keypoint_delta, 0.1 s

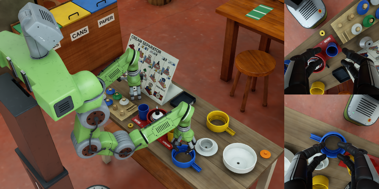R 107 1314 1028, 0 100 0, -91 0 42, 30, tips 19 -23 146, 18 23 147, -18 23 147, -18 -23 146. L -124 1240 1352, 0 100 0, -9 0 100, 53, tips 19 34 146, 18 -34 146, -18 -34 146, -18 35 146. Base. Camera 2174, -5 68 74, 100 7 0

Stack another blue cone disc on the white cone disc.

R500500500496500502504500498i500500500m500499499r500500500 L455521532516499506481500498t500499500i500500500m500500500r500500500 B500500500
